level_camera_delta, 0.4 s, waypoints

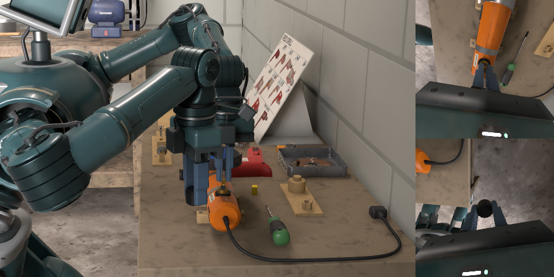R -16 401 1059, 1 100 0, 40 0 -92, 30. L 36 454 1308, 0 100 1, 100 0 9, 6. Base. Camera 1367, 0 28 96, 100 -1 0

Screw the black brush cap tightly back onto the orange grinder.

R500500500500500500470 L501513500500500500494 B500500500
